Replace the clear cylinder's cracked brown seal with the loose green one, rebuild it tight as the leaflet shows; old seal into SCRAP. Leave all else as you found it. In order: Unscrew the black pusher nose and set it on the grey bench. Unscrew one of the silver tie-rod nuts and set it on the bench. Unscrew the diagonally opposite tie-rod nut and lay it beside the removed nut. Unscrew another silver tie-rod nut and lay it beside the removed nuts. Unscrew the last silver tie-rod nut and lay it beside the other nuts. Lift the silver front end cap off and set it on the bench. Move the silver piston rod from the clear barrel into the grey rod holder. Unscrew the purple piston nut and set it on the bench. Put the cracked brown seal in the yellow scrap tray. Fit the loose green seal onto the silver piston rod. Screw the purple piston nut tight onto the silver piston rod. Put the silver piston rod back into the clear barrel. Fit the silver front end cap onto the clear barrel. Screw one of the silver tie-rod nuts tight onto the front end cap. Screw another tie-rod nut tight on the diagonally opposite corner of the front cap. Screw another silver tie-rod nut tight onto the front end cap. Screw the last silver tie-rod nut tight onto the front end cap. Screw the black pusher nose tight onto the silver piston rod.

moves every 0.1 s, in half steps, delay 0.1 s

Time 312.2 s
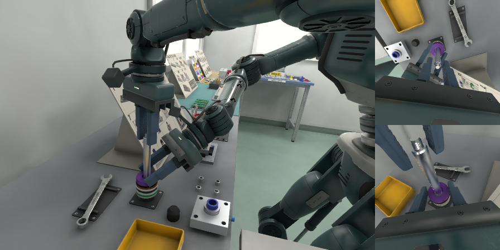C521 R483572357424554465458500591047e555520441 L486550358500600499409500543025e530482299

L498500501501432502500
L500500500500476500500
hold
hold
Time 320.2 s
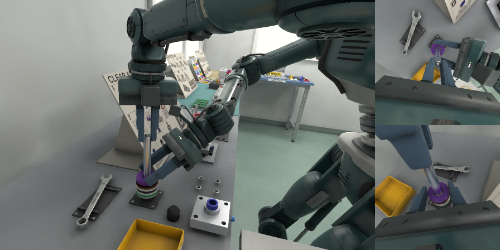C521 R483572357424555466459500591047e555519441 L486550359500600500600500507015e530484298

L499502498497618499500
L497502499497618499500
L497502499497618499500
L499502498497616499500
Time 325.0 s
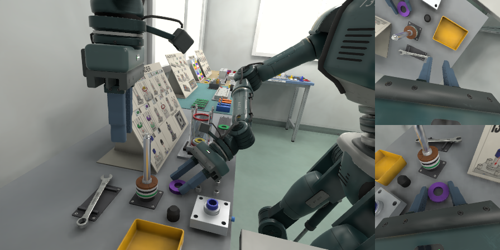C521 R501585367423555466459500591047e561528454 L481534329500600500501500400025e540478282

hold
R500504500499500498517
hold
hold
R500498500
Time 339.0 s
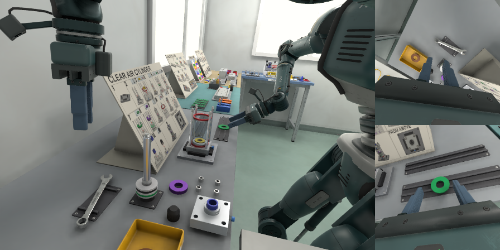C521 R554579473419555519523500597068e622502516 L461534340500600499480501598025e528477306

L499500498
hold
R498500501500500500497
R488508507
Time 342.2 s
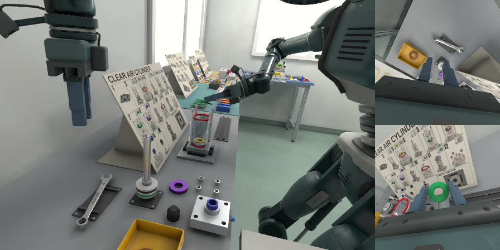C521 R519547451406534500510529595049e603501513 L461534340500600500480500598025e528476306

R438446415491488505500
R441452412496486502500
R444458405500486500500e409488454
R449466402505486497500
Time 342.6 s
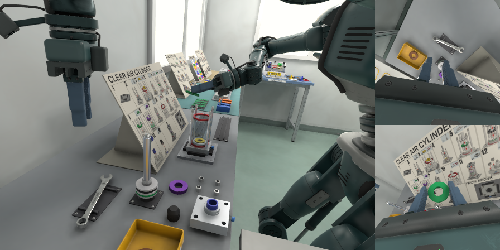C521 R504535429406532488499532595049e584500505 L461534340500600500480500598025e528476306

R452474399511484492500
R457480396515482490500
R461488394518480490500
R463494390519480490500
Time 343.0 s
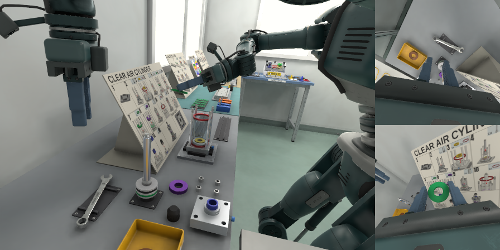C521 R496532408410540481489523597049e566495490 L461534340500600500480500598025e528476306

R465498389519480490500e434466408
R468504390519478492500e444470405
R471510391518478495500e455476408
R472512390517478493500e462484400
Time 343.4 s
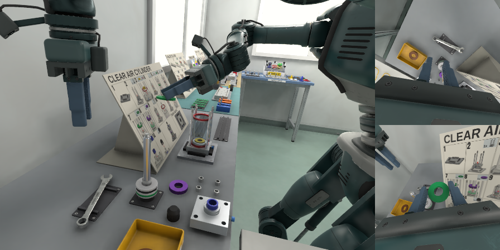C521 R488533383417549473475510596049e553489469 L461534340500600500480500598025e528476306

R474512389515478494500e469486401
R479516393512480498500
R482522416511484499500
R488524445506490499500
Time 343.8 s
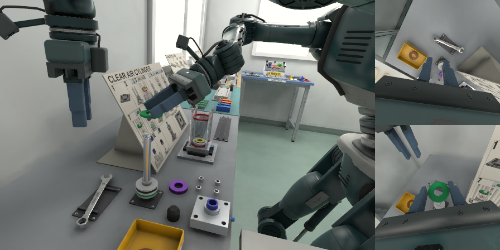C521 R483536360423554467461501592049e548487448 L461534340500600500480500598025e528477306

R496530475503494501500
R499528494
R498518501
hold
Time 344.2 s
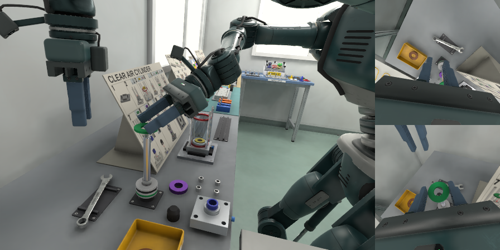C521 R483541357423554466459500591049e547490444 L461534340500600500480500598025e528477306

hold
hold
R503506501
R504512500
R504522500
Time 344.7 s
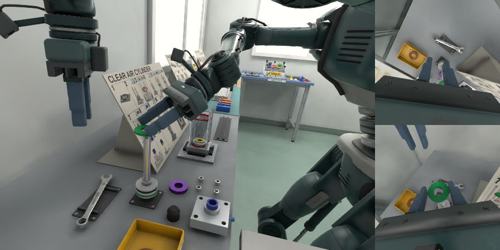C521 R483543357424554466459500591049e548491444 L461534340500600500480500598025e528477306

R502532499
R500548500499500498500
R500562500
R500572500
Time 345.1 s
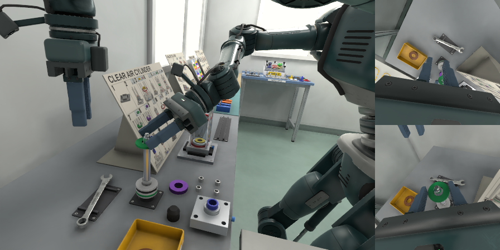C521 R483553357424555466459500591049e548498443 L461534340500600500480500598025e528477306

R500574500
R499570503
R500560500
R500542500
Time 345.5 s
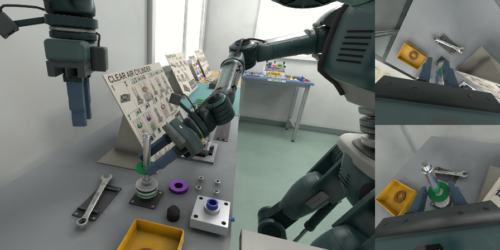C521 R483568357424555466459500591049e550508440 L461534340500600500480500598025e528477306

R500524500
R501510502
hold
hold
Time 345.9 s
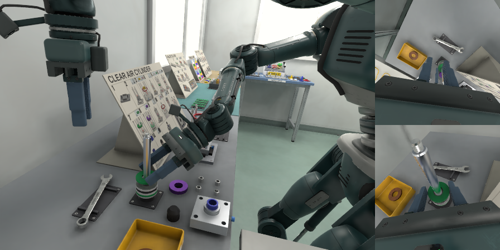C521 R483571357424555465459500591049e551511440 L461534340500600500480500598025e528477306

R498500501
hold
R499502498
R501504497
R499506498
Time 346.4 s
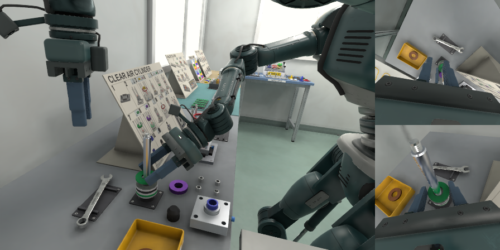C521 R483572357424555466459500591049e551511439 L461534340500600500480500598025e528477306

R500508500
R500500500
hold
hold
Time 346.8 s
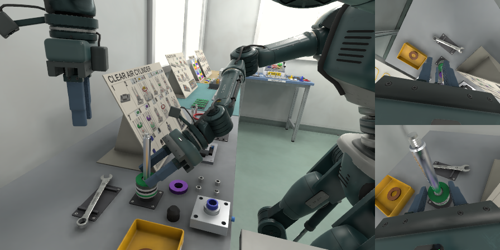C521 R483572357424555465459500591049e551511439 L461534340500600500480500598025e528477306

hold
hold
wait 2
R500502500
R502506499
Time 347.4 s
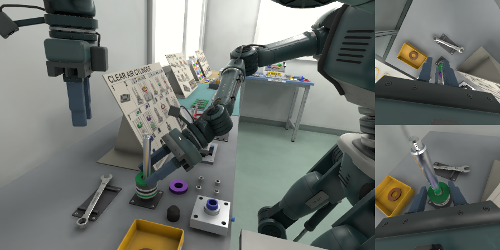C521 R483572357424555465459500591049e551511439 L461534340500600500480500598025e528477306

R502510499
R498498501
hold
R500496500
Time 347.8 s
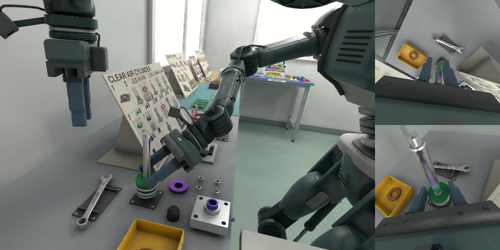C521 R483572357424555465459500591049e551511439 L461534340500600500480500598025e528477306

hold
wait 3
R502504499
R502508499
R500510500
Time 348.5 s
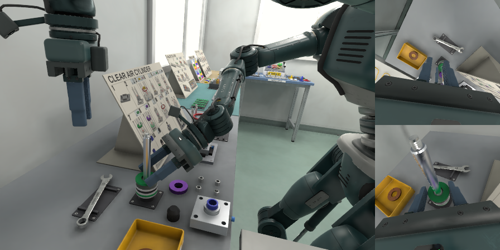C521 R483573357424555466459500591049e551512439 L461534340500600500480500598025e528477306

R500508500
R502506499
R502506499
R500504500
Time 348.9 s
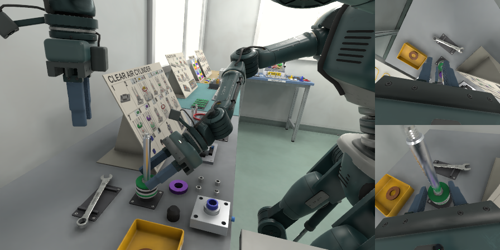C521 R483575357424555466459500591049e552513438 L461534340500600500480500598025e528477306

hold
hold
R500500500500500500515
hold
